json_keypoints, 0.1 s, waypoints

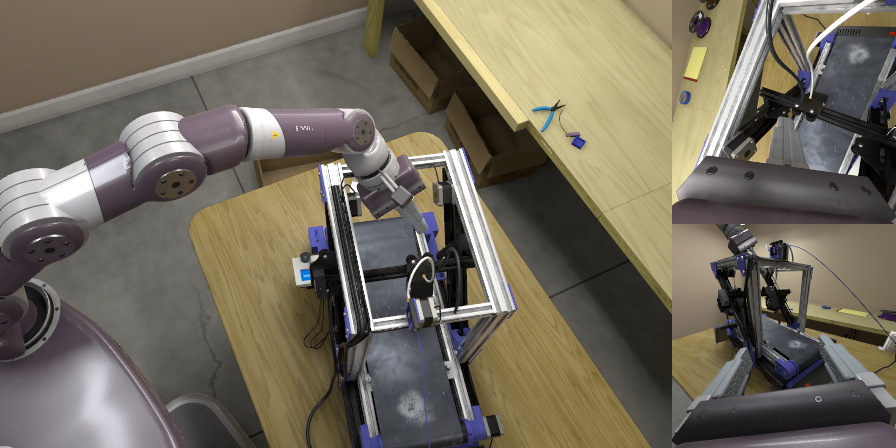R 263 -293 223, 96 27 -7, 28 -94 22, 94. L 642 -83 341, 26 -57 -78, -83 28 -48, 0. Camera 205 -322 1173, 35 35 -87, 75 -67 3
{"right": {"points": [147.3, -325.0, 231.5, 246.9, -239.6, 210.6, 278.4, -346.3, 235.5]}, "left": {"points": [610.8, -14.2, 434.5, 634.0, -80.1, 336.4, 650.6, -85.6, 346.1]}}

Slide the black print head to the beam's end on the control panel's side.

{"right": {"points": [146.7, -325.2, 231.0, 246.3, -239.7, 210.2, 277.8, -346.4, 235.2]}, "left": {"points": [613.5, -23.2, 421.3, 637.6, -90.2, 324.2, 654.3, -95.4, 334.0]}}
